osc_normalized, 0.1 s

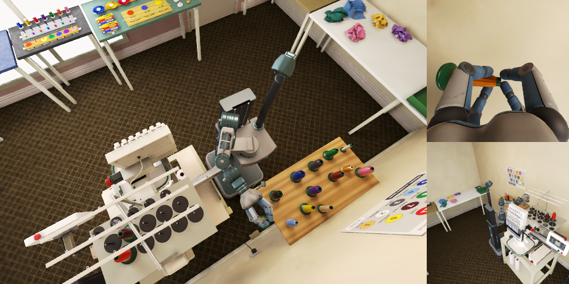R 497 -239 346, 99 15 -3, 13 -68 72, 27, tips 0 -26 157, 19 0 154, 0 20 155, -29 0 158. Base. Camera 401 -472 1338, -33 18 -93, 46 89 1

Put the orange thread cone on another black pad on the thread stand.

[-0.021, -0.161, 0.073, 0.003, 0.009, -0.101, 0.86, 0.000, 0.000, 0.000, -0.013, 0.000, -0.007, 0.000, -0.006, -0.006, 0.000, 0.000, -0.006, 0.000, 0.000, 0.000]
